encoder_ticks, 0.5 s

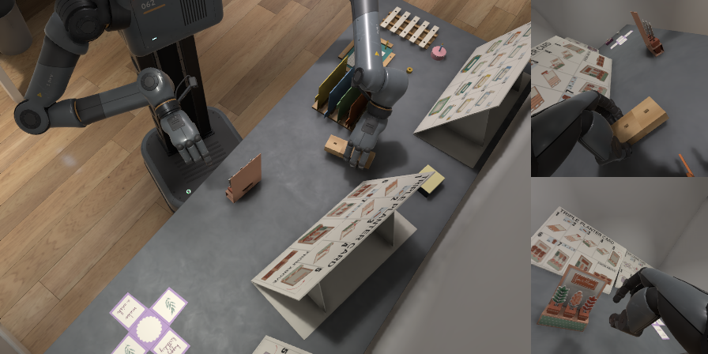R joints 7 51 -48 144 -23 -77 78, 467 -122 141, 49 9 -87, 87 -12 48, 9, tips 17 30 123, 25 66 125, 6 44 75, -13 41 67. L joints 60 73 -69 92 112 -46 -41, 614 266 48, 1 1 -100, -49 87 0, 39, tips 16 -19 123, 26 -75 125, 6 -75 125, -15 -75 121. Torso joints 656. Camera 1075 -305 1195, -40 24 -88, 52 85 0
2123,2627,1507,3690,1784,1171,2941,9,17,30,123,25,66,125,6,44,75,-13,41,67,2728,2883,1265,3097,3319,1527,1579,39,16,-19,123,26,-75,125,6,-75,125,-15,-75,121,656

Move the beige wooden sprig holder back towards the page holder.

2121,2628,1506,3687,1780,1175,2944,9,17,30,123,25,65,126,6,44,75,-13,41,67,2717,2822,1286,2983,3375,1449,1412,25,17,-35,120,25,-67,124,6,-70,124,-15,-72,120,658
